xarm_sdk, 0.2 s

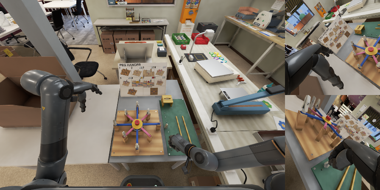R 333 -183 58, 15 9 -98, 85 49 17, 0, tips 17 39 122, 24 51 123, 6 59 124, -13 40 64. L 459 253 342, -1 1 -100, -94 34 1, 96, tips 17 13 122, 29 -106 123, 6 -107 125, -18 -107 121. Base. Head 0 49. Camera 128 0 756, 66 0 -75, 0 -100 0
right.set_servo_cartesian([332.9, -182.7, 58.2, 169.9, 0.0, 120.0])
right.set_gripper_position(0)
right.move_thumb(16.8, 39.3, 122.5)
right.move_index(23.9, 50.7, 122.6)
right.move_middle(5.6, 58.6, 124.4)
right.move_ring(-13.2, 40.3, 64.0)
left.set_servo_cartesian([459.4, 253.4, 342.0, 179.3, 0.1, -109.6])
left.set_gripper_position(850)
left.move_thumb(16.9, 12.6, 122.0)
left.move_index(29.1, -106.0, 123.5)
left.move_middle(5.6, -106.9, 124.6)
left.move_ring(-18.0, -107.0, 121.0)
base.move(0.0, 0.0, 0.0)
head.move(-0.1, 48.6)

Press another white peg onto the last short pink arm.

right.set_servo_cartesian([334.0, -179.7, 77.1, 169.9, 0.0, 120.5])
right.move_thumb(20.8, 68.9, 108.5)
right.move_index(23.0, 39.1, 116.6)
right.move_middle(5.6, 40.6, 115.4)
right.move_ring(-13.2, 40.3, 61.6)
left.set_servo_cartesian([459.5, 253.4, 342.2, 179.3, 0.1, -109.6])
